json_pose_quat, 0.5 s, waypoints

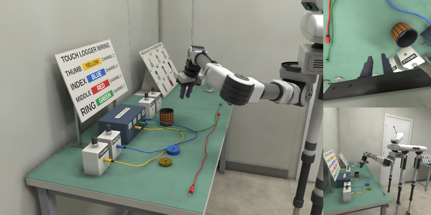R 705 -66 123, 26 -22 -94, 67 75 1, 25. Base. Camera 398 1232 563, 29 -89 -35, -95 -31 -1
{"arm": {"position": [0.705, -0.066, 0.123], "rotation": [0.164, 0.351, 0.920, -0.059], "gripper": 0.025}, "base": [0.000, 0.000, 0.000]}

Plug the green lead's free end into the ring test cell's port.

{"arm": {"position": [0.614, -0.231, 0.121], "rotation": [0.139, 0.584, 0.793, -0.102]}}
